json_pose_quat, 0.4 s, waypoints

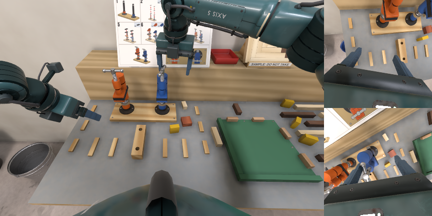R 570 -45 257, 20 -4 -98, -26 -97 -1, 91. L 417 253 182, 46 -18 -87, -35 -94 0, 91. Base. Head 0 44. Camera 111 0 501, 72 0 -69, 0 -100 0
{"right": {"position": [0.570, -0.045, 0.257], "rotation": [0.007, 0.986, -0.129, 0.105], "gripper": 0.091}, "left": {"position": [0.417, 0.253, 0.182], "rotation": [0.047, 0.951, -0.170, 0.253], "gripper": 0.091}, "base": [0.000, 0.000, 0.000], "head": [-0.001, 0.767]}

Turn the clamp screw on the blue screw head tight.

{"right": {"position": [0.525, -0.066, 0.256], "rotation": [0.007, 0.986, -0.131, 0.107]}}
